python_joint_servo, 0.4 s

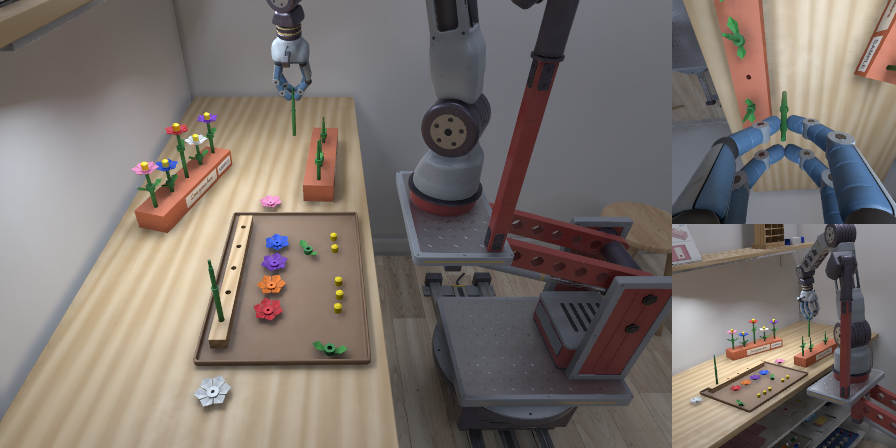R joints 28 9 118 -11 50 -18, 673 -243 209, -1 -16 -99, 100 -5 0, 4, tips 18 -10 147, 18 10 147, -18 7 146, -18 -7 146. Torso joints 358. Base. Camera 576 927 658, -1 -80 -60, -100 1 1
arm.servo_j([0.494, 0.148, 2.067, -0.197, 0.868, -0.320])
arm.gripper.move(0.004)
arm.move_thumb(0.018, -0.010, 0.147)
arm.move_index(0.018, 0.010, 0.147)
arm.move_middle(-0.018, 0.007, 0.146)
arm.move_ring(-0.018, -0.007, 0.146)
torso.move(0.358)
base.move(0.000, 0.000, 0.000)

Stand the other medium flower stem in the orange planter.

arm.servo_j([0.707, 0.161, 2.071, -0.190, 0.818, -0.532])
arm.gripper.move(0.000)
arm.move_thumb(0.018, -0.007, 0.145)
arm.move_index(0.018, 0.006, 0.145)
arm.move_middle(-0.018, 0.006, 0.145)
arm.move_ring(-0.018, -0.006, 0.145)
